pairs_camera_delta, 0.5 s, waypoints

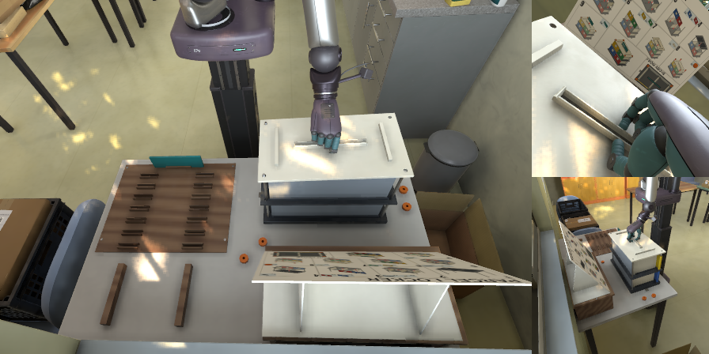R 177 -86 858, 8 58 81, 1 82 -58, 6, tips 18 32 107, 18 60 109, 6 45 63, -10 42 56, -22 42 51. Base. Camera 917, -6 -57 -82

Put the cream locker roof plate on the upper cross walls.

position x=+0 y=+1 z=+4 grip=-6 thumb thumb_x=+2 thumb_y=+21 thumb_z=-13 index index_x=+5 index_y=-22 index_z=-16 middle middle_x=+0 middle_y=+0 middle_z=+0 ring ring_x=+0 ring_y=+0 ring_z=+0 little little_x=+1 little_y=+0 little_z=+0 | base forward=+0 left=+0 turn_left=+0.0
